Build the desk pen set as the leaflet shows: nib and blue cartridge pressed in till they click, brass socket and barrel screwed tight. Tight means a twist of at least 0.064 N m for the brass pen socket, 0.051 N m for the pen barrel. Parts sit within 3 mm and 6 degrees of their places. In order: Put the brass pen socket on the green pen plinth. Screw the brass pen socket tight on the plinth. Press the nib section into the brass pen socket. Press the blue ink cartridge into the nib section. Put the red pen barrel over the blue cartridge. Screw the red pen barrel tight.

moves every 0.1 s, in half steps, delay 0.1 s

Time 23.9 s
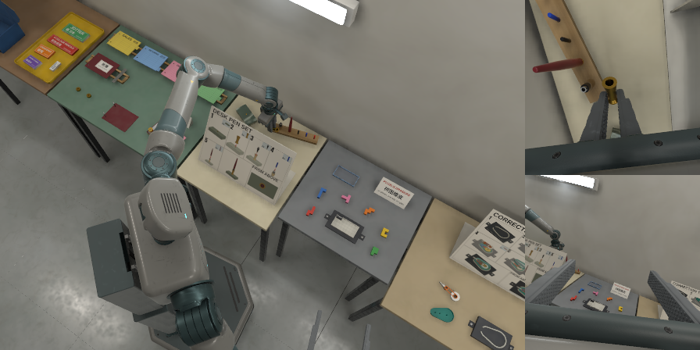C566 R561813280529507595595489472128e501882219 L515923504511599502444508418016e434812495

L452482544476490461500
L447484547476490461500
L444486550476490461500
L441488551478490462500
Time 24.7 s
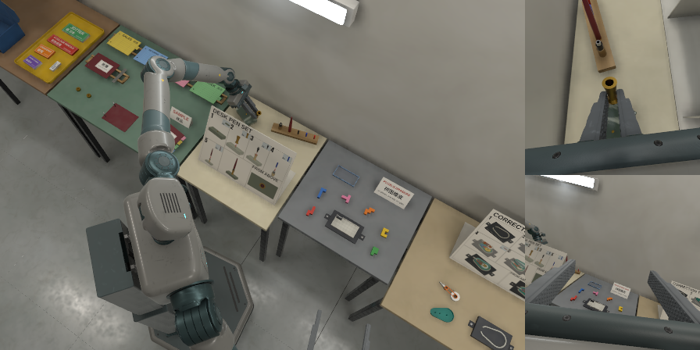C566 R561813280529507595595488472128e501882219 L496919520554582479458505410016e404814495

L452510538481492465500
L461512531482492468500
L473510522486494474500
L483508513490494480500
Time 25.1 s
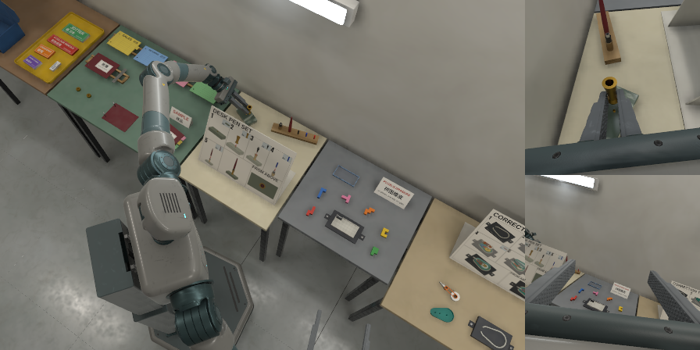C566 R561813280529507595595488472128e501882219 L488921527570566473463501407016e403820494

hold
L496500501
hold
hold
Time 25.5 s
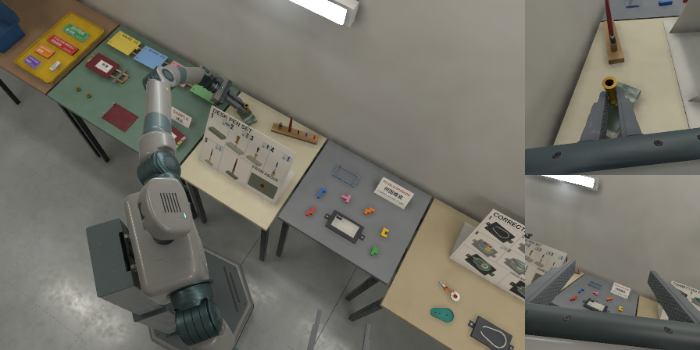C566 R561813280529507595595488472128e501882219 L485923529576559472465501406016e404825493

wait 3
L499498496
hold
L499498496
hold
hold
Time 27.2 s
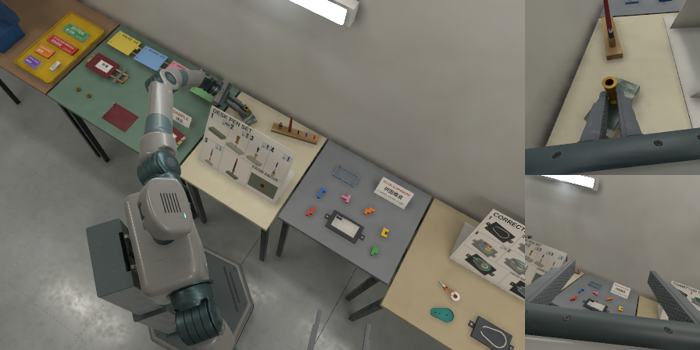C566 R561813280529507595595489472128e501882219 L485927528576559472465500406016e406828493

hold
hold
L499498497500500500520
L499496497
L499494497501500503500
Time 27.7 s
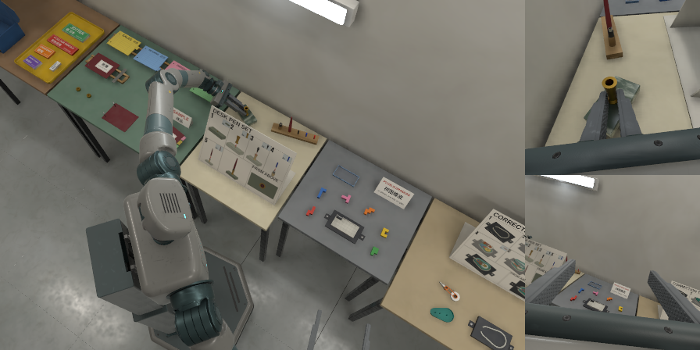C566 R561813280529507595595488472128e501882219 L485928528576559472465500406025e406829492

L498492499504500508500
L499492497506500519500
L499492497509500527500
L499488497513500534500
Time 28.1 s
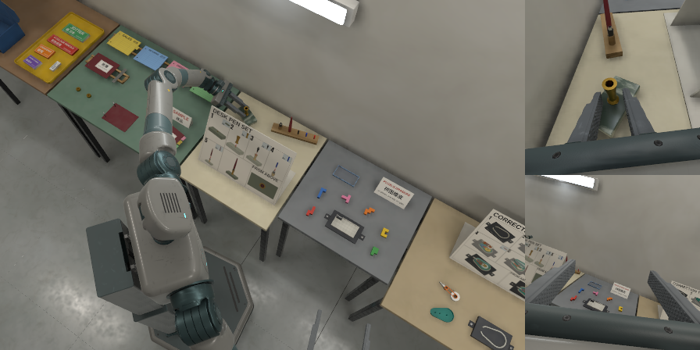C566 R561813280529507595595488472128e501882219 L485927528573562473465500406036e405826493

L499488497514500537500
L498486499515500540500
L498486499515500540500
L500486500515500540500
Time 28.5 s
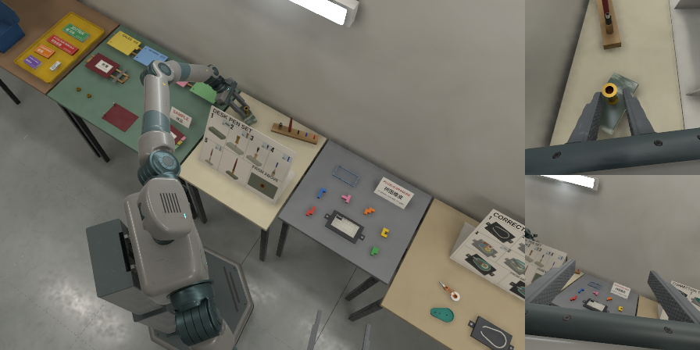C566 R561813280529507595595488472128e501882219 L485926528558578478465500406036e403817495

L498488499515500540500e523474508
L497488501515500542500
L497488501515500542500
L497490501517500542500
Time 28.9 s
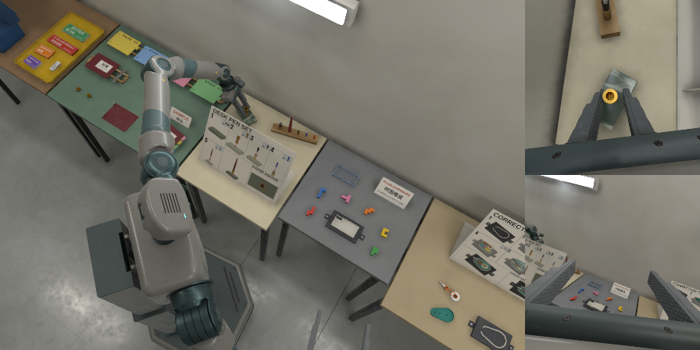C566 R561813280529507595595489472128e501882219 L485924528541590485465500406036e405812495

L497492501517500540500
L498494499515500540500
L500494500513500534500
L498496499511500527500
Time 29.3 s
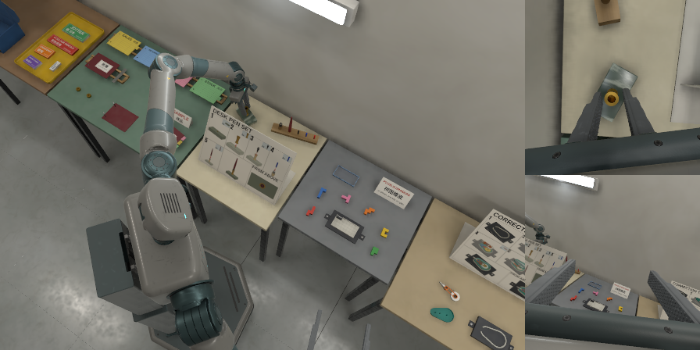C566 R561813280529507595595489472128e501882219 L485923528515599494465500406036e413810496

L497496501508500520500
hold
L498498499502500505500
hold
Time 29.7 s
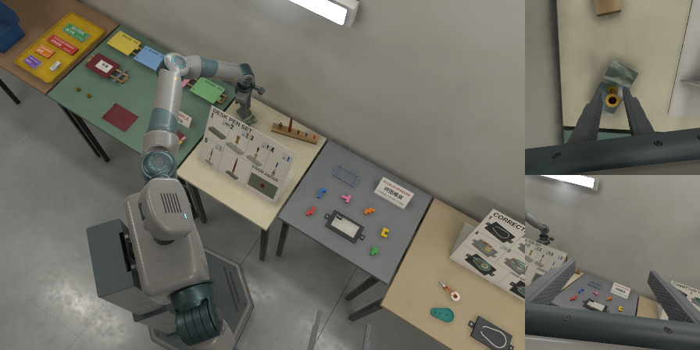C566 R561813280529507595595489472128e501882219 L485923528501600499465500406036e419810497

hold
hold
L499496497500500500464
hold
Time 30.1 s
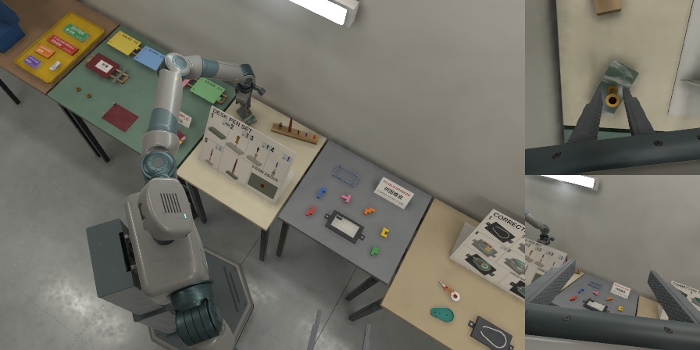C566 R561813280529507595595489472128e501882219 L485923528501600500465500406036e420810497

hold
hold
L498498499500508500500
L499498497500546500500
L499500497500588500500
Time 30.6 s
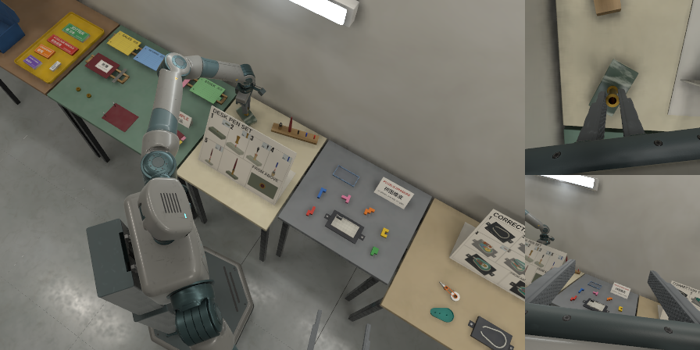C566 R561813280529507595595489472128e501882219 L485923528501600500464500407021e420810497

L499500497500620500500
L499502497500632500500
L499502497500636500500e507498498
L499502497500636500500
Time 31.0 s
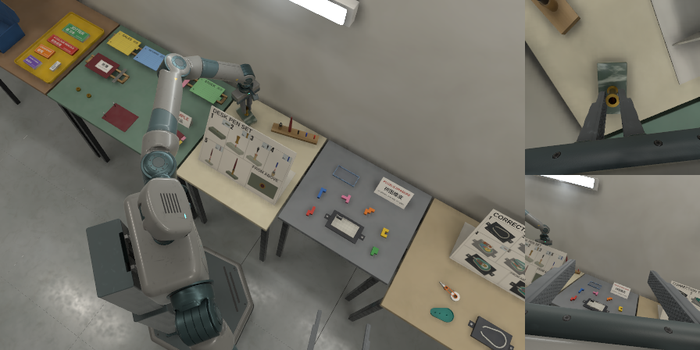C566 R561813280529507595595488472128e501882219 L485923528500600500417500444021e420811497

L498502499500636500500
L498502499500636500500
L498502499501636498500
L499502497501636498500
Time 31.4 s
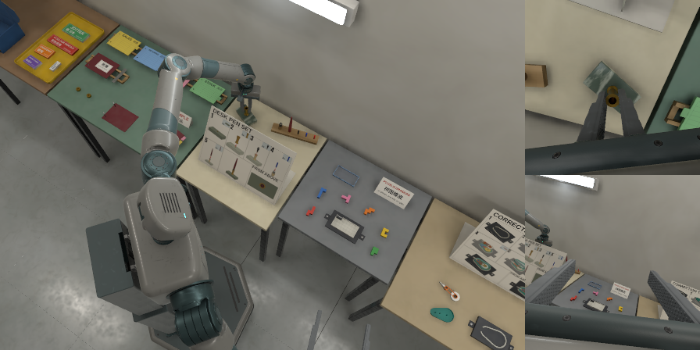C566 R561813280529507595595489472128e500882219 L485923528500600499403500522021e420811496

L499502497501636498500
L499502497501636498500e502502501
L499502497501636498500
L499502497500636500500
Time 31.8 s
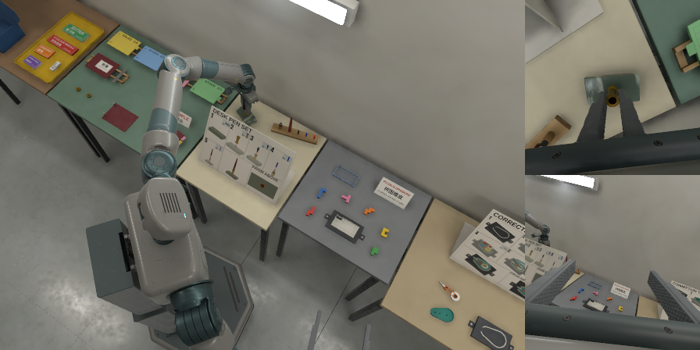C566 R561813280529507595595489472128e500882219 L485923528500600500450500586021e419812496

L499502497500636500500
L498502499500636500500e506502500
L498502499500636500500
L498502499500636500500
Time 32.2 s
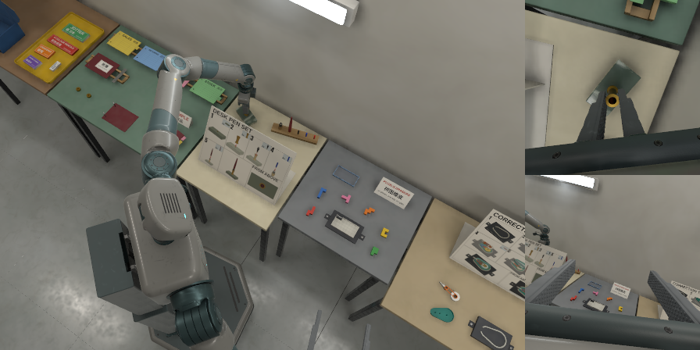C566 R561813280529507595595489472128e501882219 L485923528500600500528500596021e419812496

L498502499501636498500
L498500499501636498500
L498498499501636498500e502500501
L498498499500630500500
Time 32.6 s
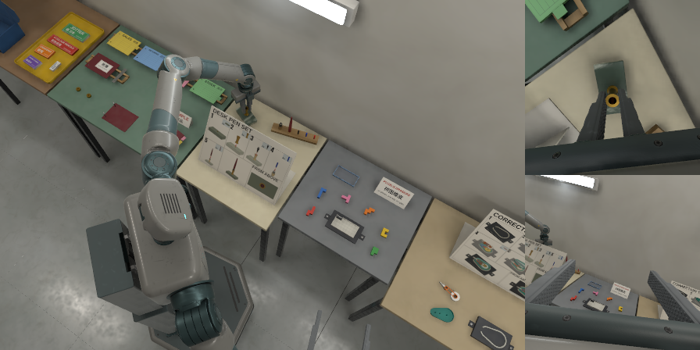C566 R561813280529507595595489472128e501882219 L485923528500600500589500545021e419812496

L499498497500592500500
hold
L499498497501516498500
hold
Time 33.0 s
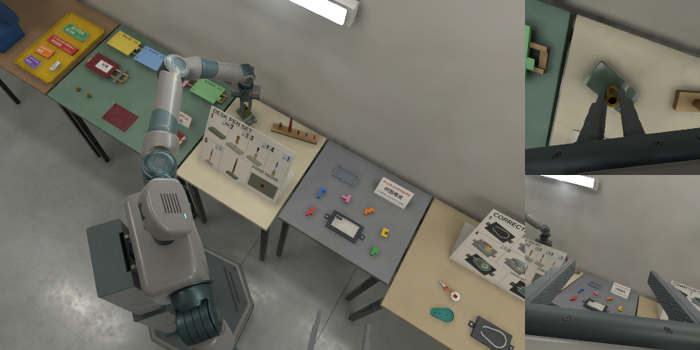C566 R561813280529507595595489472128e501882219 L485923528500600499599500487021e419812496

hold
hold
L498498499500454500511
L498498499500406500500
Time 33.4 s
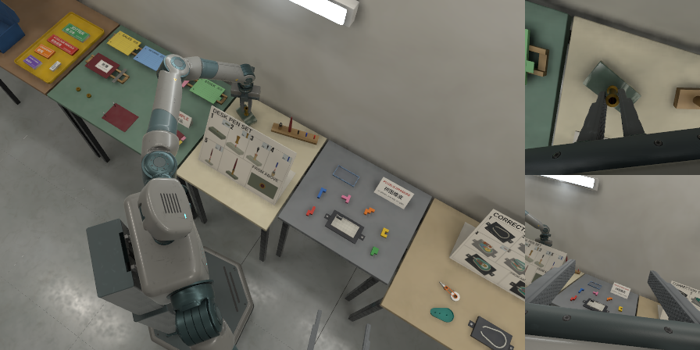C566 R561813280529507595595488472128e501882219 L485923528500600500599500486021e419812496

L498498499500372500500e506496500
L499496497500364500500
L501496498500362500500
L499498497500362500500
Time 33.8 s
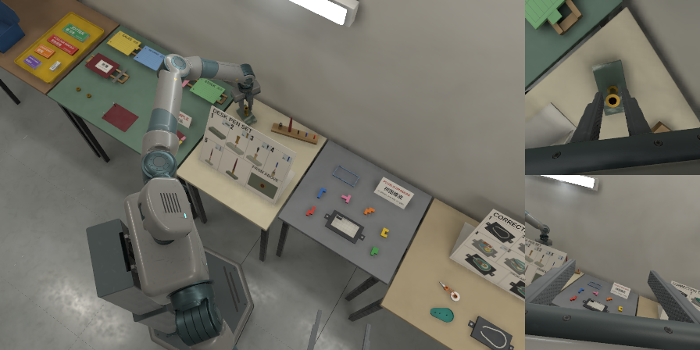C566 R561813280529507595595488472128e501882219 L485923528500600500583500556032e419812496

L498498499500362500500
L498498499500362500500
L498498499500360500500e506494500
L499496497500360500500
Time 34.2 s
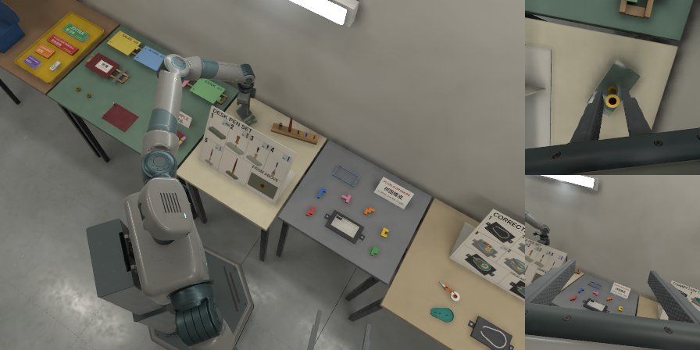C566 R561813280529507595595489472128e500882219 L485923528500600500515500599032e419812496

L501496498500362500500
L501496498500362500500
L498498499500362500500
L498498499500362500500
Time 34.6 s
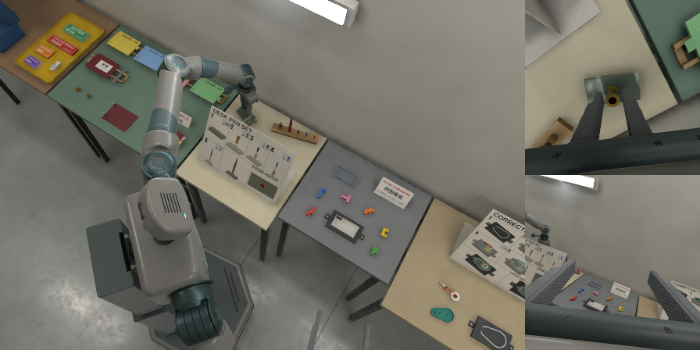C566 R561813280529507595595489472128e500882219 L485923528500600500436501577032e419811496

L499498497500362500500
L499498497500360500500e508496501
L499498497500360500500
L499496497500360500500
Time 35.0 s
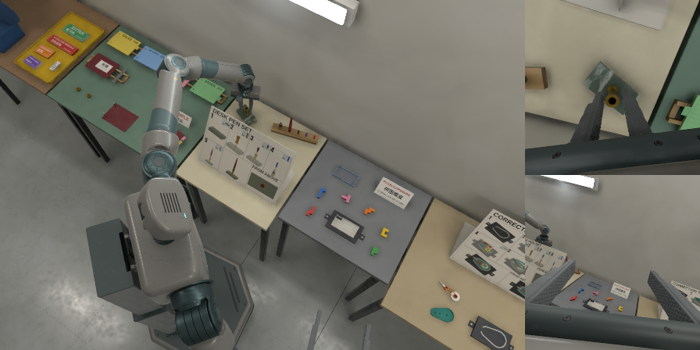C566 R561813280529507595595489472128e500882219 L485923528501600500400501505032e419811496

L499496497499362502500
L498496499499362502500
L498498499500362500500e508496501
L498498499500368500500
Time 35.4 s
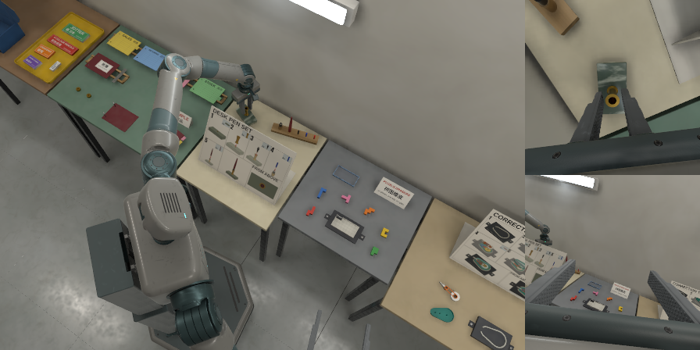C566 R561813280529507595595489472128e500882219 L485923528500600500422500437032e420811496

L499498497500408500500
L499496497500460500468
L499498497500530500500
L499498497500586500500
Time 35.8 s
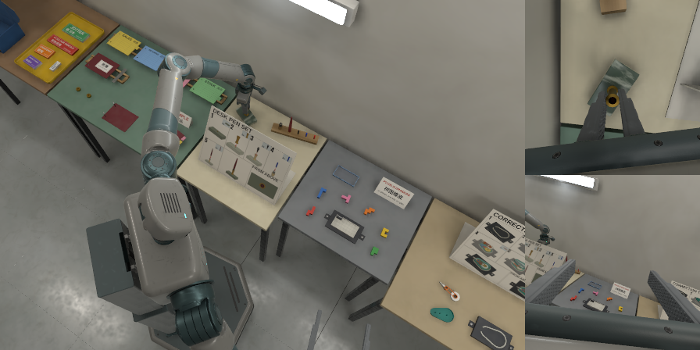C566 R561813280529507595595489472128e501882219 L485923528500600500471500404021e420810497

L499498497500622500500
L499500497501636498500
L499500497501638498500e506500500
L499502497500638500500
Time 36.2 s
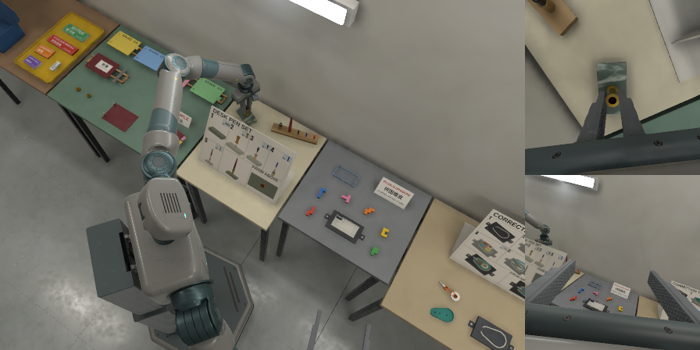C566 R561813280529507595595488472128e501882219 L485923528500600500416500446021e420811497

L499502497500638500500
L499502497501640498500
L499502497501640498500
L499502497501640498500
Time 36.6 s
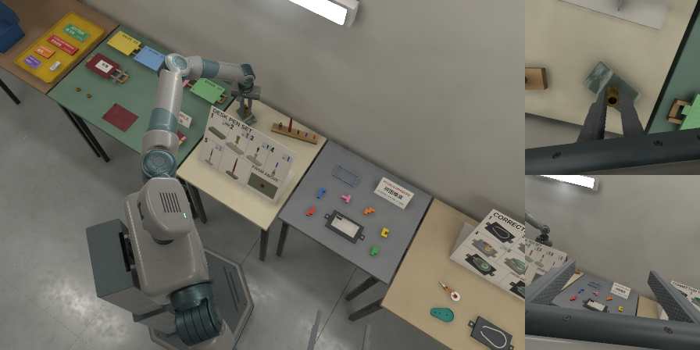C566 R561813280529507595595489472128e500882219 L485923528500600500404500527021e420811496

L499502497500638500500
L499502497500638500500
L499502497500638500500e508498501
L499502497500640500500
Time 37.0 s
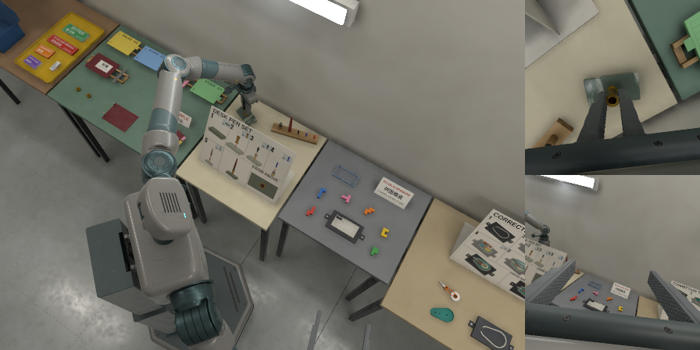C566 R561813280529507595595489472128e500882219 L485923528500600500455500589021e420812496

L499502497500640500500
L499502497500638500500
L498502499500638500500
L498502499500638500500
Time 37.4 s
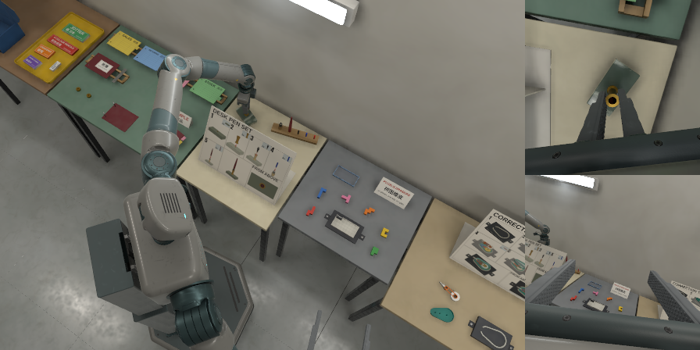C566 R561813280529507595595489472128e500882219 L485923528500600500536500593021e420812496

L498502499500640500500
L498500499500640500500
L498500499501640498500e502498501
L498498499501630498500
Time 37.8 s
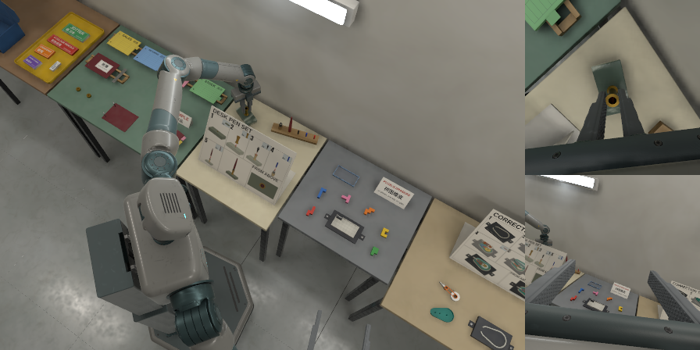C566 R561813280529507595595488472128e500882219 L485923528500600500589500545021e419812496

L498498499500592500500
L498498499500548500500
hold
hold
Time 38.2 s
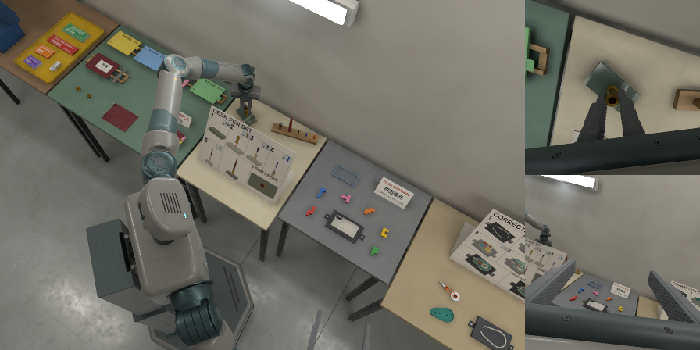C566 R561813280529507595595489472128e500882219 L485923528500600500599500486021e419812496

hold
hold
L499498497500454500511
L499498497500408500500
L499498497500374500500
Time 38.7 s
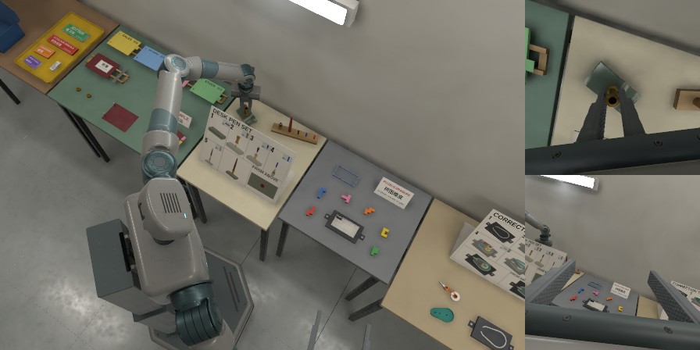C566 R561813280529507595595489472128e500882219 L485923528500600500600500491032e419812496

L498496499500364500500
L498496499500362500500e508494501
L498498499500360500500
L501498498500360500500
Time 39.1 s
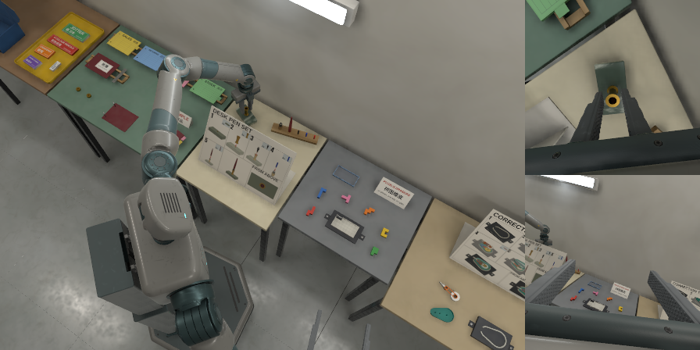C566 R561813280529507595595489472128e500882219 L485923528500600500577500564032e419812496

L499498497500362500500
L499498497500362500500
L499498497500362500500
L499498497500362500500
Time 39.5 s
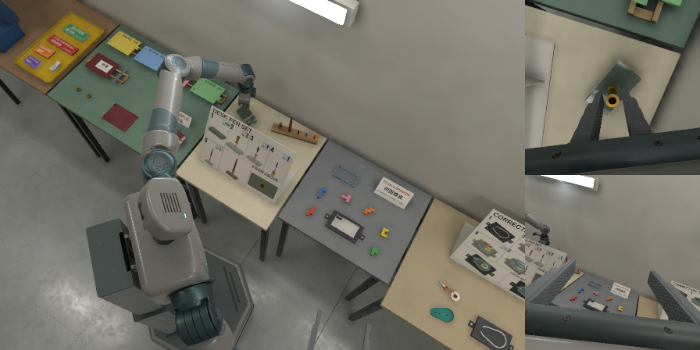C566 R561813280529507595595489472128e500882219 L485923528500600500504500600032e419812496

L498498499500362500500e508494501
L498496499500362500500
L499496497500360500500
L499496497500360500500
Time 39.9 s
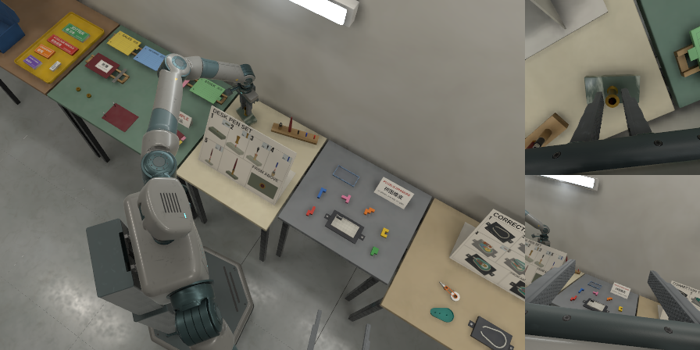C566 R561813280529507595595489472128e500882219 L485923528500600500429501570032e420811496

L499498497500362500500
L498498499500362500500
L498498499500362500500
L498498499499360502500e509494499
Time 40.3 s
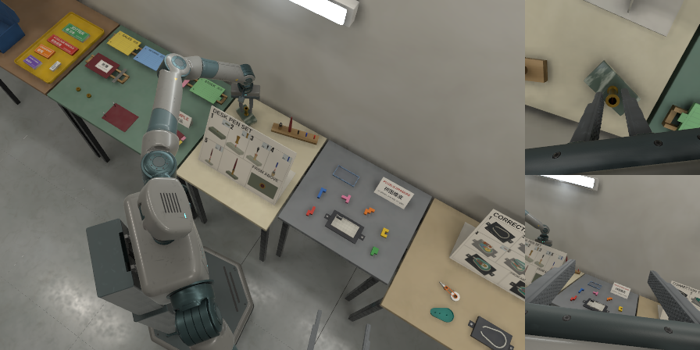C566 R561813280529507595595489472128e500882219 L485923528501600500400501495032e419811496

L499498497499368502500
L499496497500408500500
L499498497500460500468
L498498499500530500500
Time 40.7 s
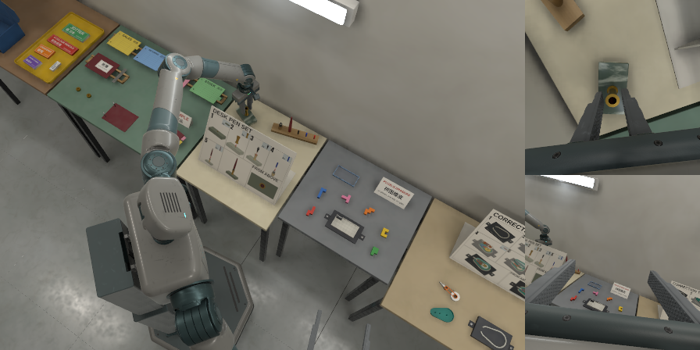C566 R561813280529507595595489472128e500882219 L485923528500600500431500427032e420810496

L498498499500588500500
L499498497500622500500
L499500497501634498500
L499500497501638498500
